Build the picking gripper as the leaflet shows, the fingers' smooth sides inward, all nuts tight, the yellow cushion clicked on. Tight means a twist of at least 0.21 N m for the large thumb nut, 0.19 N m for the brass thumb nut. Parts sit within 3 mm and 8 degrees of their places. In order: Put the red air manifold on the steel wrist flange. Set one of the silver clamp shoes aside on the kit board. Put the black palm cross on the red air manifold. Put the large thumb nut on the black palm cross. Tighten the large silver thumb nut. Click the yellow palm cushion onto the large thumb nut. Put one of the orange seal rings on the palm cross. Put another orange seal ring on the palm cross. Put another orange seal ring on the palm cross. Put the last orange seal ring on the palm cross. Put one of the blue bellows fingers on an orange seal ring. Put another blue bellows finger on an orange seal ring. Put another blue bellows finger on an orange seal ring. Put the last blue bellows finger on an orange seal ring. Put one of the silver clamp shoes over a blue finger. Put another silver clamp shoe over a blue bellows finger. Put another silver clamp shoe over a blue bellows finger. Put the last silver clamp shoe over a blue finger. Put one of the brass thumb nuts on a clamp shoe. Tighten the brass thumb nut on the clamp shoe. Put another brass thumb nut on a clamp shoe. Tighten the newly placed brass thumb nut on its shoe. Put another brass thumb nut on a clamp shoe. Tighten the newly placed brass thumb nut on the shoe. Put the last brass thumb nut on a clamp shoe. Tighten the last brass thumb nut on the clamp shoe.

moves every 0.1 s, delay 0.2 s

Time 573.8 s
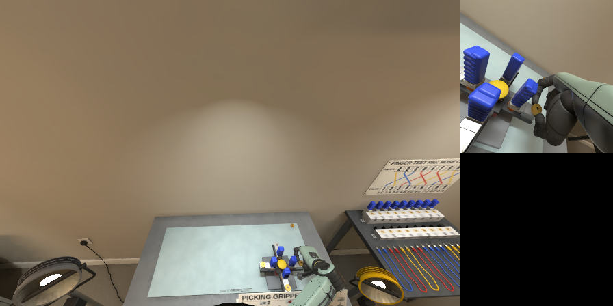C536 R590740335500600500509500600004t512539629i534571631m508554589r487548580e523668257

Rt507502498i495498498
Rt505502499
Rt503498500i498501500
Rt501497500i499504500
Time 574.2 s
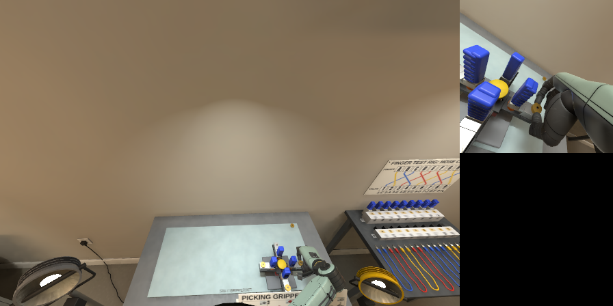C536 R590740335500600500509500600008t520537629i526574631m508554589r487548580e522668257

Rt501496499i500505500
Rt497498500i504503500
Rt491500500i509500500
Rt486503500i512496500
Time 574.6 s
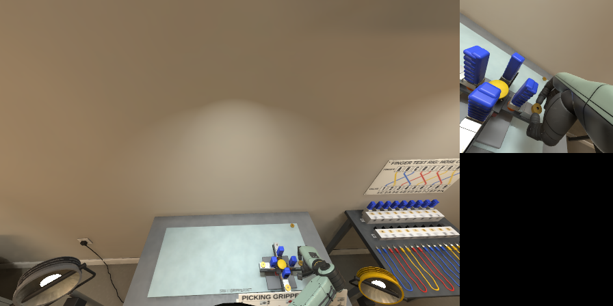C536 R590740335500600500509500600013t522534629i524578631m508554589r487548580e523669257

Rt487504500i510495500
Rt494505500i505494500
Rt501506500i500494499
Rt504507499i496493498
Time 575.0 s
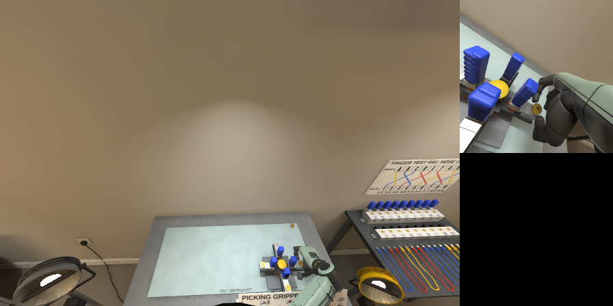C536 R590740335500600500509500600010t508535629i537576631m508554589r487548580e522669257

Rt505505499i496495499
hold
Rt504501499i497498499
Rt505500500i496499499
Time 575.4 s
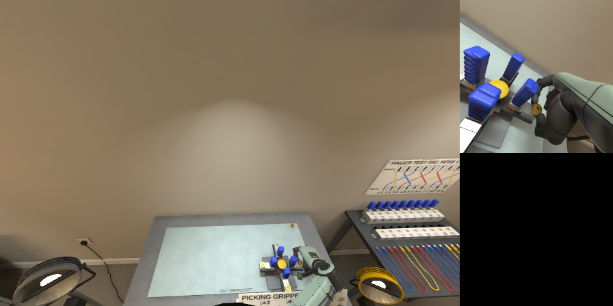C536 R590740335500600500509500600001t509541629i536570630m508554589r487548580e522669257

Rt507500499i495499498
Rt507500499i494499499
Rt508501499i494499499
Rt508501499i495498499
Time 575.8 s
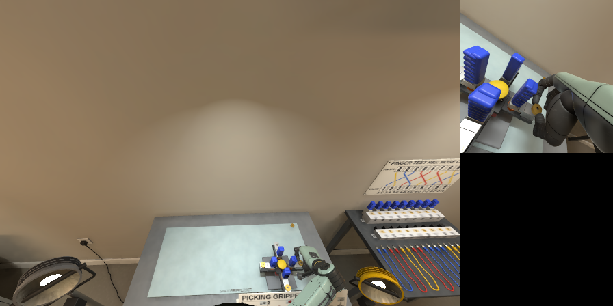C536 R590740335500600500509500600005t513539629i532572631m508554589r487548580e522668257

Ri496498499
Rt503498500i497501500
Rt502497499i499504499
Rt502497499i500505499
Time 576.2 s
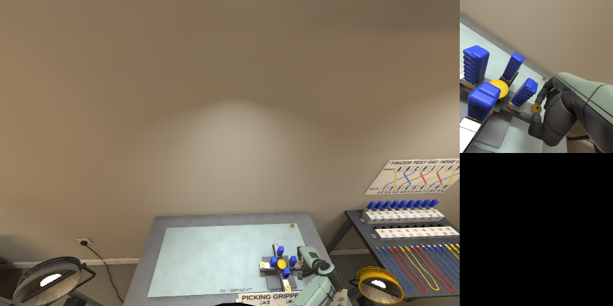C536 R590740335500600500509500600008t520537629i525574631m508554589r487548580e522669257

Rt499498500i503504500
Rt493499500i507501500
Rt487501500i511497500
Rt486504500i512494500
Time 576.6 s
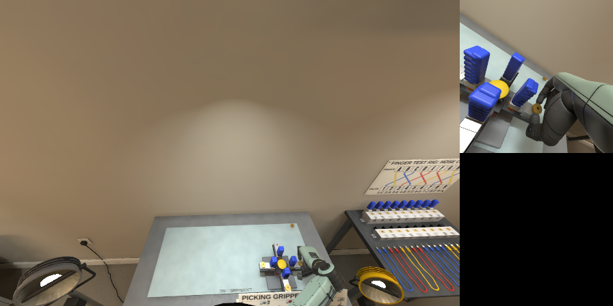C536 R590740335500600500509500600014t522533629i525579630m508554589r487548580e523669257

Rt491505500i507494500
Rt498506500i501494500
Rt503506499i497494499
Rt505506499i496494499
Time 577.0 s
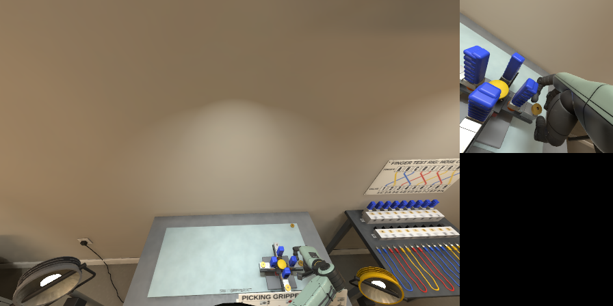C536 R590740335500600500509500600008t507536629i538574631m508554589r487548580e522669257

Rt504503500i497497499
Rt504501500i497498499
Rt505500500i497499499
Rt506500499i495499499
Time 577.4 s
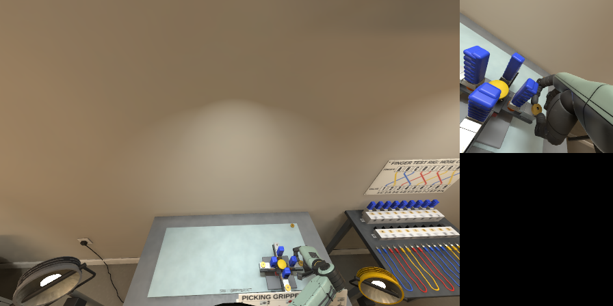C536 R590740335500600500509500600001t510541629i536569631m508554589r487548580e522669257

Rt507500499i495499499
Rt507500499i494499498
Rt508501499i495499498
Rt507502498i495498498
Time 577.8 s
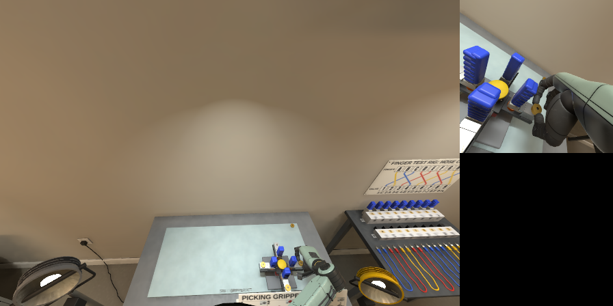C536 R590740335500600500509500600005t514538629i531572631m508554589r487548580e522668257

Rt506502499
Rt503498500i498502500
Rt502496500i500505500
Rt500497500
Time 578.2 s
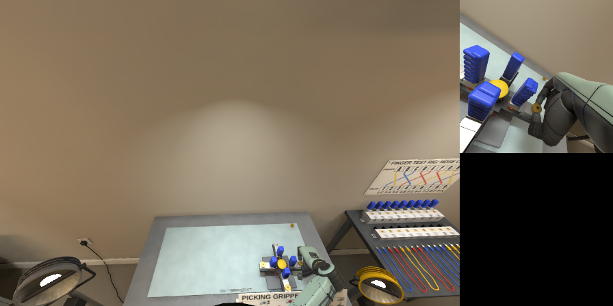C536 R590740335500600500509500600008t521537629i524574631m508554589r487548580e522668257

Rt495498500i505503500
Rt489501500i510499500
Rt486503500i513495500
Rt489505500i509494500
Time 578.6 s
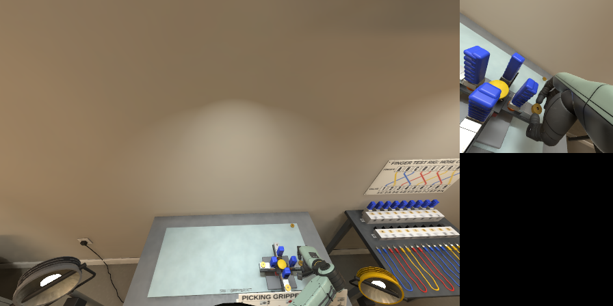C536 R590740335500600500509500600014t521533629i525579631m508554589r487548580e523669257

Rt495505500i503494500
Rt501506499i498494499
Rt504506499i496494499
Rt505504499
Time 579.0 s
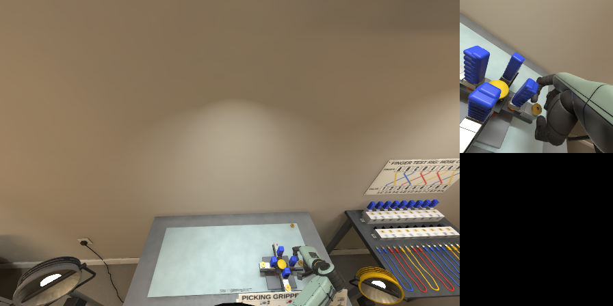C536 R590740335500600500509500600007t507537629i538573631m508554589r487548580e522669257

hold
Rt504501500i497498499
Rt506500499i496499498
Rt507500499i495500498
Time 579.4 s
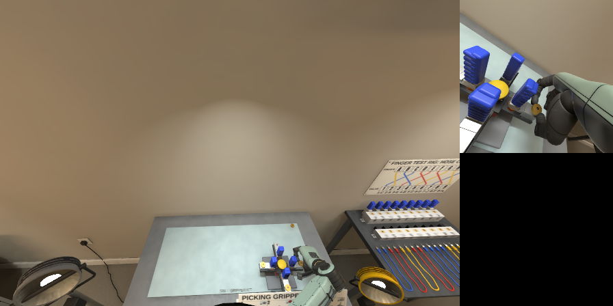C536 R590740335500600500509500600001t510541629i535570631m508554589r487548580e522669257

Rt508500499i494500499
Rt508501499i494499499
Rt508501499i495498499
Ri496497499
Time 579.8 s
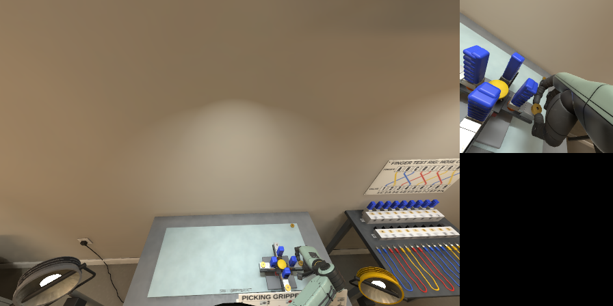C536 R590740335500600500509500600006t515538629i530573631m508554589r487548580e522668257

Rt503498500i497501500
Rt502497500i499504500
Rt501497499i500505499
Rt497498499i503504499
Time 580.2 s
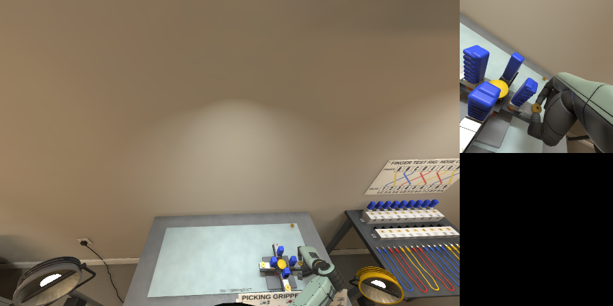C536 R590740335500600500509500600009t521536629i524574631m508554589r487548580e522668257

Rt492500500i508500500
Rt487502500i512496500
Rt487504500i511494500
Rt493505500i506495500
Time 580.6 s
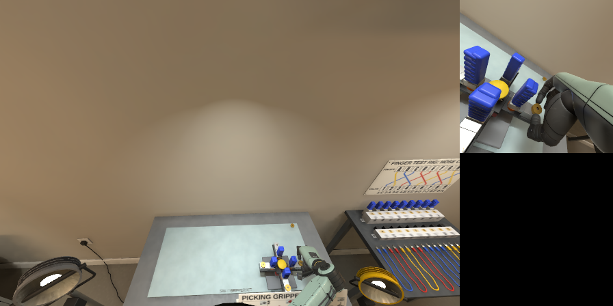C536 R590740335500600500509500600014t518533628i527579631m508554589r487548580e523669257

Rt499505500i500495500
Rt504506499i497494499
Rt504506499i496494499
Rt504503500i497497499
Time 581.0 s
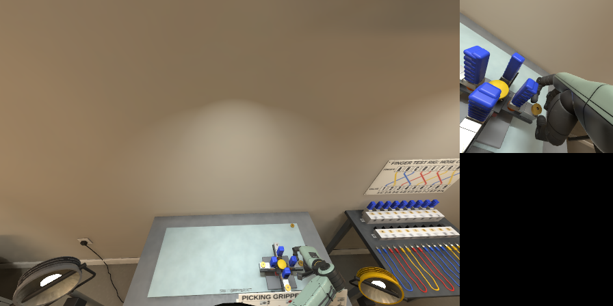C536 R590740335500600500509500600006t507538629i538572631m508554589r487548580e522669257

Rt504501500
Rt505500500i497499499
Rt506500499i495499499
Rt507500499i494500499
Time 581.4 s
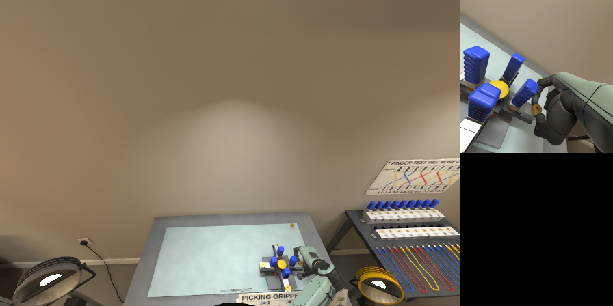C536 R590740335500600500509500600002t510541629i535570631m508554589r487548580e523669257

Rt508500499i494499498
Rt508501499i495499498
Rt507502498i496498498
hold
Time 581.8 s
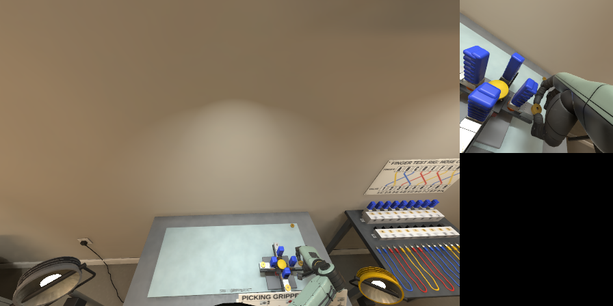C536 R590740335500600500509500600007t516538629i528573631m508554589r487548580e522668257

Rt502497500i498502500
Rt501496500i499505500
Rt499496500i501505500
Rt494499500i506502500
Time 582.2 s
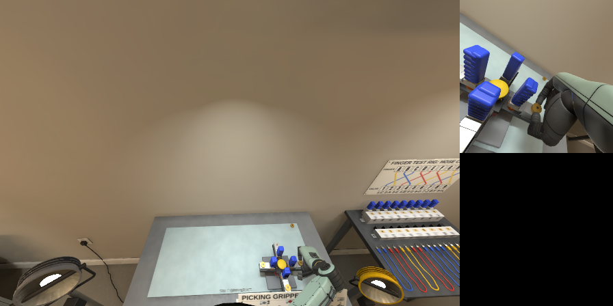C536 R590740335500600500509500600009t521536629i524575631m508554589r487548580e522668257

Rt489501500i511498500
Rt487504500i513495500
Rt491505500i509494500
Rt497505500i503494500
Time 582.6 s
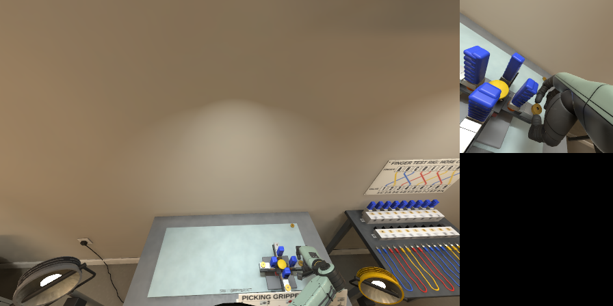C536 R590740335500600500509500600014t515533629i530579631m508554589r487548580e522669257

Rt502506499i497494499
Rt504506499i495494498
Rt504504500
Rt504502500
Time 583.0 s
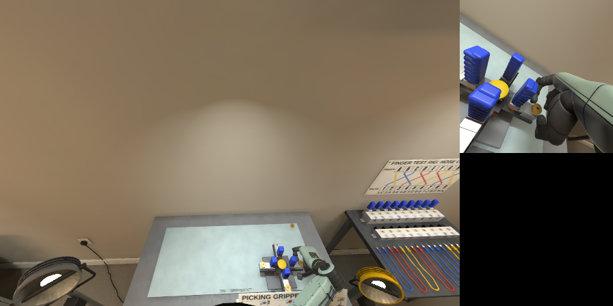C536 R590740335500600500509500600004t508539629i537571631m508554589r487548580e523669257

Rt504501499i497499499
Rt506500499i496499499
Rt507500499i495500499
Rt508500499i494499499
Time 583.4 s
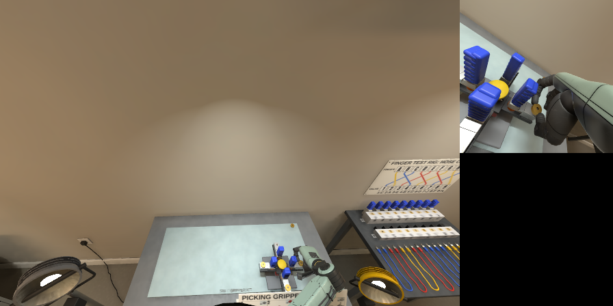C536 R590740335500600500509500600002t511541629i535570631m508554589r487548580e522669257

Rt508501499i494499499
Rt507501499i495498499
Rt506502499i497497499
Rt503498500i498502500
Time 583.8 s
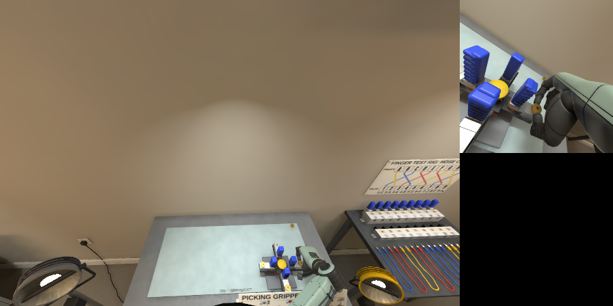C536 R590740335500600500509500600007t517537629i528574631m508554589r487548580e522669257

Rt502497499i499505499
Rt501497499
Rt497498500i504503500
Rt490500500i509499500
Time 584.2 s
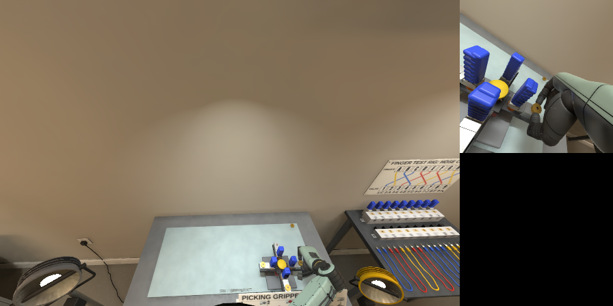C536 R590740335500600500509500600011t522535629i524576631m508554589r487548580e522668257

Rt486502500i513496500
Rt487504500i510495500
Rt494505500i505494500
Rt500506500i499494500
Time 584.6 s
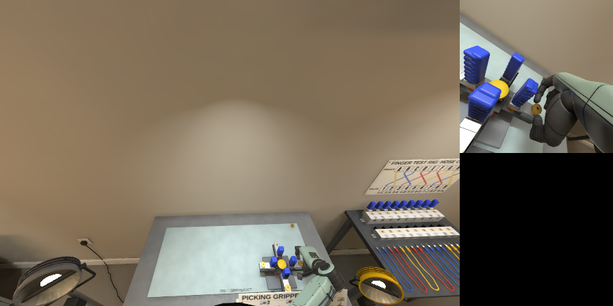C536 R590740335500600500509500600013t513534629i533577631m508554589r487548580e522669257

Rt504507499i496493499
Rt505505500
Rt504502500i497497499
Rt504501500i497499499
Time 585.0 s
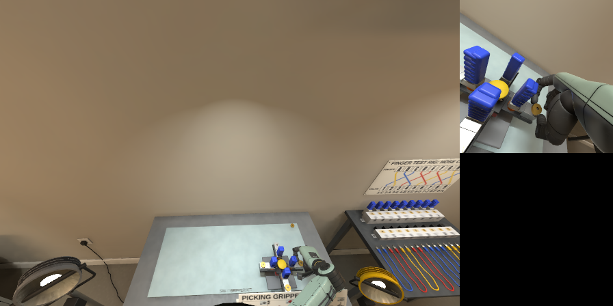C536 R590740335500600500509500600002t508541629i536570631m508554589r487548580e523669257

Rt505500499i496499499
Rt507500499i495499498
Rt508500499i495499498
Rt508500499i494499499
